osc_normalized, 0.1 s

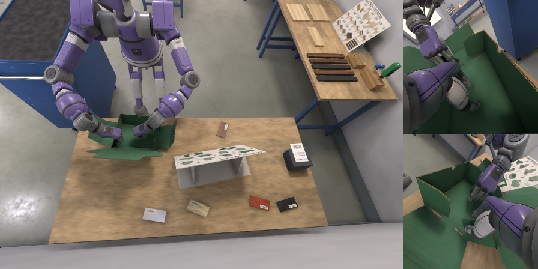R 542 -112 45, 6 -8 -99, 1 100 -8, 0, tips 19 41 123, 21 53 126, 2 48 122, -11 45 120. L 510 25 17, 0 0 -100, -7 100 0, 24, tips 18 -19 124, 16 -72 124, 7 -44 73, -10 -41 64. Base. Camera 1019 259 1039, -44 10 -89, 8 99 8

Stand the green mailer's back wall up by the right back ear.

[0.001, 0.002, -0.023, -0.012, -0.005, 0.003, 1.00, 0.000, 0.000, 0.000, 0.000, 0.000, 0.000, 0.000, 0.000, 0.000, 0.000, 0.000, 0.000, 0.000, 0.000, 0.000, 0.000, 0.000, 0.000, 0.49, 0.000, 0.000, 0.000, 0.000, 0.000, 0.000, 0.000, 0.000, 0.000, 0.000, 0.000, 0.000, 0.000, 0.000, 0.000]
